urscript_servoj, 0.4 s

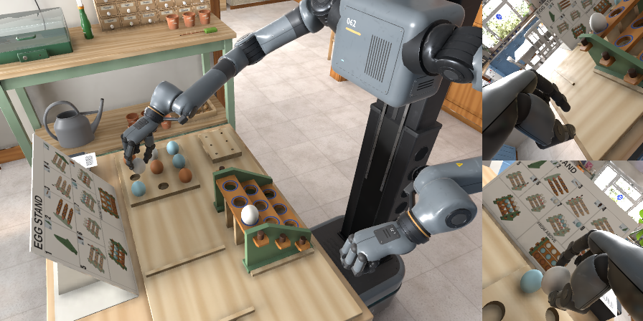R joints 41 43 -47 74 39 -32 25, 749 -219 122, 25 7 -96, 92 29 26, 23, tips 16 19 123, 26 72 125, 6 44 67, -13 41 58. L joints -41 73 13 130 60 -33 7, 431 389 155, 13 -4 -99, -94 32 -13, 10, tips 17 -27 123, 25 -64 125, 6 -44 75, -13 -40 66. Torso joints 739. Base. Camera 840 681 812, -34 -69 -63, -89 45 -2
servoj([0.7074, 0.7432, -0.8153, 1.2986, 0.6815, -0.5615, 0.4325]) # right
rq_move(195) # right
set_thumb([0.016, 0.019, 0.123]) # right
set_index([0.026, 0.072, 0.125]) # right
set_middle([0.006, 0.044, 0.067]) # right
set_ring([-0.013, 0.041, 0.058]) # right
servoj([-0.7109, 1.2678, 0.2327, 2.2696, 1.0434, -0.5740, 0.1270]) # left
rq_move(228) # left
set_thumb([0.017, -0.027, 0.123]) # left
set_index([0.025, -0.064, 0.125]) # left
set_middle([0.006, -0.044, 0.075]) # left
set_ring([-0.013, -0.040, 0.066]) # left
set_torso([0.739])
set_base([0.000, 0.000, 0.0000])

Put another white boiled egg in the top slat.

servoj([0.6875, 0.6796, -0.8261, 1.4964, 0.4911, -0.7181, 0.6023]) # right
rq_move(235) # right
set_thumb([0.018, 0.029, 0.122]) # right
set_index([0.025, 0.061, 0.123]) # right
set_middle([0.006, 0.044, 0.064]) # right
set_ring([-0.013, 0.042, 0.057]) # right
servoj([-0.7109, 1.2673, 0.2318, 2.2690, 1.0427, -0.5731, 0.1265]) # left
rq_move(229) # left
set_thumb([0.018, -0.027, 0.123]) # left
set_index([0.025, -0.065, 0.125]) # left
set_ring([-0.013, -0.040, 0.067]) # left
set_base([0.000, 0.000, 0.0001])
